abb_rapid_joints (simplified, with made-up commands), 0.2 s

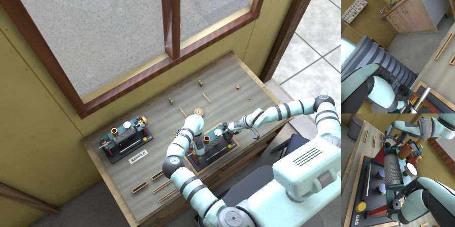R joints 41 57 -66 118 59 -55 40, 383 -128 148, -1 -1 -100, 65 76 -1, 13, tips 13 22 105, 13 57 105, 6 37 53. L joints 76 25 -92 70 149 -112 -99, 386 86 151, 0 1 -100, 98 -21 0, 14, tips 12 -21 104, 13 -57 106, 5 -38 53. Torso joints 385. Base. Camera 50 435 1609, 37 -22 -90, -56 -83 -3
T_ROB_R: MoveAbsJ [41.1,56.7,-65.5,117.8,58.6,-55.1,39.7], v10, fine, tool0;
T_ROB_R: g_MoveTo 13.1;
T_ROB_R: Set_thumb [13.2,21.6,104.5];
T_ROB_R: Set_index [12.7,57.2,105.2];
T_ROB_R: Set_middle [5.7,37.4,52.8];
T_ROB_L: MoveAbsJ [75.7,24.8,-91.8,69.9,149.0,-112.4,-99.1], v10, fine, tool0;
T_ROB_L: g_MoveTo 13.7;
T_ROB_L: Set_thumb [11.5,-21.3,104.3];
T_ROB_L: Set_index [12.9,-57.4,105.9];
T_ROB_L: Set_middle [5.3,-37.7,53.1];
Set_torso [385.4];
Set_base [0.0,0.0,0.0];

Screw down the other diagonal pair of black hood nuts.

T_ROB_R: MoveAbsJ [50.4,58.8,-73.2,109.8,88.9,-44.2,-7.0], v200, fine, tool0;
T_ROB_R: g_MoveTo 15.9;
T_ROB_R: Set_thumb [13.4,19.9,104.5];
T_ROB_R: Set_index [12.7,58.8,105.3];
T_ROB_R: Set_middle [5.7,36.4,55.8];
T_ROB_L: MoveAbsJ [73.3,31.4,-89.8,73.6,148.8,-97.9,-87.9], v150, fine, tool0;
T_ROB_L: g_MoveTo 16.3;
T_ROB_L: Set_thumb [12.6,-19.5,104.3];
T_ROB_L: Set_index [13.0,-61.1,105.1];
T_ROB_L: Set_middle [5.3,-35.8,59.1];
